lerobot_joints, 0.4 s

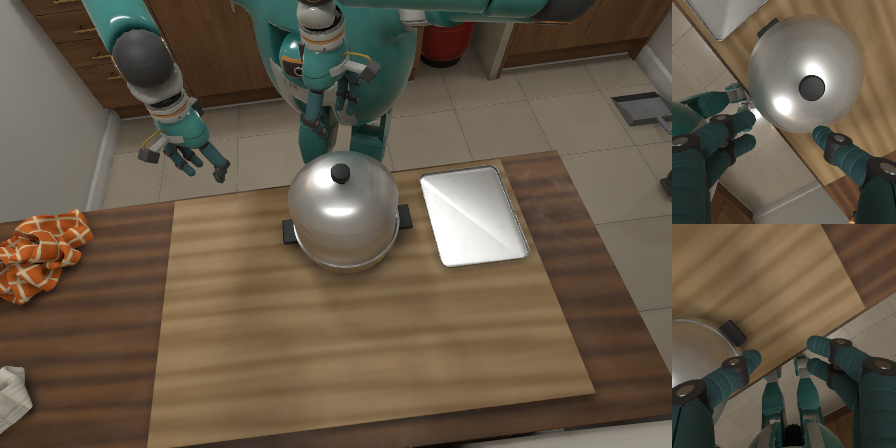R joints 144 39 -120 84 138 -70 148, 494 -39 247, 1 -1 -100, -10 -100 1, 41, tips 0 -29 145, 12 28 146, -12 28 147. L joints 130 74 -81 116 -57 96 61, 368 168 320, -1 2 -100, 98 -18 -1, 51, tips 0 35 145, 12 -33 147, -12 -33 146. Torso joints 457. Base. Camera 803 383 805, -44 -24 -86, -37 93 -7
{"right_j1.pos": 144.0, "right_j2.pos": 38.6, "right_j3.pos": -120.4, "right_j4.pos": 84.1, "right_j5.pos": 137.9, "right_j6.pos": -69.7, "right_j7.pos": 147.6, "right_grip.pos": 32, "right_thumb_x.pos": 0.0, "right_thumb_y.pos": -29.3, "right_thumb_z.pos": 145.5, "right_index_x.pos": 11.5, "right_index_y.pos": 28.3, "right_index_z.pos": 146.3, "right_middle_x.pos": -11.5, "right_middle_y.pos": 28.3, "right_middle_z.pos": 146.7, "left_j1.pos": 129.6, "left_j2.pos": 73.5, "left_j3.pos": -80.9, "left_j4.pos": 115.6, "left_j5.pos": -57.0, "left_j6.pos": 95.7, "left_j7.pos": 60.7, "left_grip.pos": 40, "left_thumb_x.pos": 0.0, "left_thumb_y.pos": 34.6, "left_thumb_z.pos": 145.4, "left_index_x.pos": 11.5, "left_index_y.pos": -33.3, "left_index_z.pos": 146.6, "left_middle_x.pos": -11.5, "left_middle_y.pos": -33.4, "left_middle_z.pos": 146.3, "t1.pos": 457.0, "forward.pos": 0.0, "left.pos": 0.0, "turn_left.pos": 0.0}

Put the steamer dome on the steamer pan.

{"right_j1.pos": 144.1, "right_j2.pos": 38.7, "right_j3.pos": -120.4, "right_j4.pos": 84.1, "right_j5.pos": 137.9, "right_j6.pos": -69.7, "right_j7.pos": 147.6, "right_grip.pos": 32, "right_thumb_x.pos": 0.0, "right_thumb_y.pos": -29.7, "right_thumb_z.pos": 145.4, "right_index_x.pos": 11.5, "right_index_y.pos": 28.4, "right_index_z.pos": 146.2, "right_middle_x.pos": -11.5, "right_middle_y.pos": 28.9, "right_middle_z.pos": 146.7, "left_j1.pos": 132.5, "left_j2.pos": 73.2, "left_j3.pos": -81.2, "left_j4.pos": 118.3, "left_j5.pos": -54.2, "left_j6.pos": 94.9, "left_j7.pos": 64.1, "left_grip.pos": 41, "left_thumb_x.pos": 0.0, "left_thumb_y.pos": 35.0, "left_thumb_z.pos": 145.4, "left_index_x.pos": 11.5, "left_index_y.pos": -34.3, "left_index_z.pos": 146.4, "left_middle_x.pos": -11.5, "left_middle_y.pos": -34.0, "left_middle_z.pos": 146.2, "t1.pos": 456.7, "forward.pos": 0.1, "left.pos": 0.0, "turn_left.pos": 0.0}
